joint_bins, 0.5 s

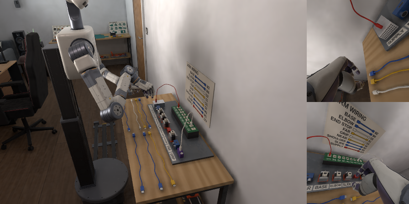R joints 19 25 -55 128 -16 -107 82, 435 -118 233, 18 2 -98, 85 -50 14, 10, tips 15 29 124, 16 64 126, 6 44 74, -10 40 66, -21 39 59. L joints 4 33 -57 112 -33 -98 64, 382 249 98, 2 54 -84, -95 -25 -18, 11, tips 15 -28 124, 16 -65 126, 7 -43 74, -10 -40 66, -21 -39 59. Torso joints 887. Base. Camera 211 -1308 850, 18 86 -48, 97 -22 -4

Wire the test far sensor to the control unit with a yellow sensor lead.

134 135 96 108 117 123 92 26 128 128 128 128 128 128 128 128 128 128 128 128 128 128 128 135 130 116 117 129 134 113 30 128 128 128 128 128 128 128 128 128 128 128 128 128 128 128 127 128 128 128
